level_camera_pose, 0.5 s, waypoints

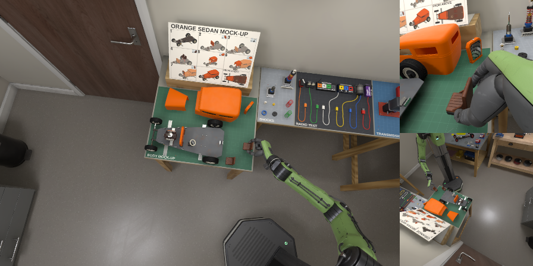R 256 1292 277, -68 71 20, 23 -5 97, 20, tips 15 23 124, 15 71 125, 6 44 63, -10 42 56. Base. Camera 2220, 0 97 26, 100 0 0
R564823319432571520523495597020t500500500i500500500m500500500r500500500 B500500500

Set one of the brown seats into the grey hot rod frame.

R564817345437571531538494592004t501514497i502486497
